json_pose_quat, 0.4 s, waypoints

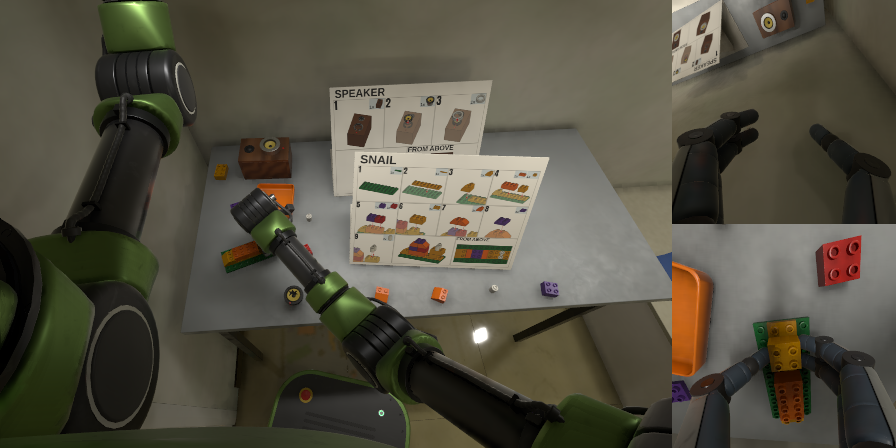R 461 275 788, -4 -3 -100, -82 -56 5, 26, tips 0 -21 143, 12 22 146, -12 22 146. L 736 458 1336, 45 -14 -88, 17 98 -7, 56, tips 0 37 146, 12 -36 147, -12 -36 147. Base. Head 12 59. Camera 99 16 1560, 50 11 -86, 21 -98 0
{"right": {"position": [0.461, 0.275, 0.788], "rotation": [0.024, 0.884, -0.467, -0.011], "gripper": 0.026, "thumb": [0.000, -0.021, 0.143], "index": [0.012, 0.022, 0.146], "middle": [-0.012, 0.022, 0.146]}, "left": {"position": [0.736, 0.458, 1.336], "rotation": [0.240, 0.075, 0.966, -0.055], "gripper": 0.056, "thumb": [0.000, 0.037, 0.146], "index": [0.012, -0.036, 0.147], "middle": [-0.012, -0.036, 0.147]}, "base": [0.000, 0.000, 0.000], "head": [0.208, 1.030]}

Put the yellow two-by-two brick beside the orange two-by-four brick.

{"right": {"position": [0.460, 0.269, 0.818], "rotation": [0.027, 0.882, -0.471, -0.012], "gripper": 0.042, "thumb": [0.000, -0.031, 0.145], "index": [0.012, 0.033, 0.147], "middle": [-0.012, 0.033, 0.147]}, "left": {"position": [0.737, 0.459, 1.336]}, "head": [0.207, 1.030]}
